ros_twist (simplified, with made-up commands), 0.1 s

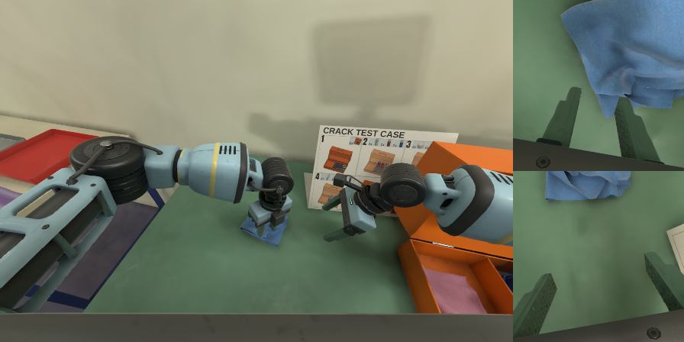R 403 -207 100, 11 42 -90, 97 -23 1, 90. L 401 -30 61, -10 7 -99, 52 -85 -11, 36. Base. Head 0 44. Camera 148 0 550, 72 0 -70, 0 -100 0

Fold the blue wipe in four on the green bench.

right_twist: {linear: {x: 0.000, y: 0.000, z: 0.000}, angular: {x: 0.00, y: 0.00, z: 0.00}}
right_gripper: {position: 0.090}
left_twist: {linear: {x: 0.010, y: 0.001, z: -0.010}, angular: {x: 0.08, y: 0.04, z: 0.76}}
left_gripper: {position: 0.036}
cmd_vel: {linear: {x: 0.000, y: 0.000}, angular: {z: 0.00}}
head: {pan: 0.00, tilt: 0.00}
